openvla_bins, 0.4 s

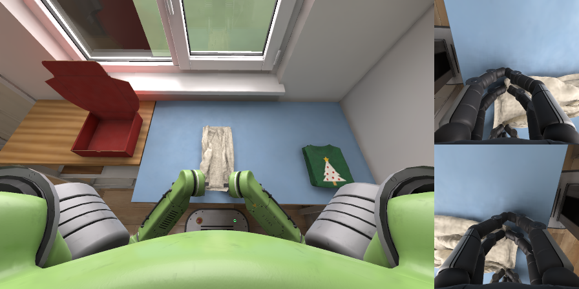R 78 191 724, 0 28 96, 0 96 -28, 0, tips 18 -3 147, 18 6 148, -18 5 147, -18 -11 147. L -81 186 726, 0 27 96, 0 -96 27, 0, tips 18 2 147, 18 -7 148, -18 -8 147, -18 8 148. Base. Head 0 62. Camera 747, 0 -47 -88

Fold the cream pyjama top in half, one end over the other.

128 123 122 128 128 128 0 128 128 128 128 128 128 128 128 128 128 128 128 128 123 122 128 128 128 0 128 128 128 128 128 128 128 128 128 128 128 128 128 128 128 128 128
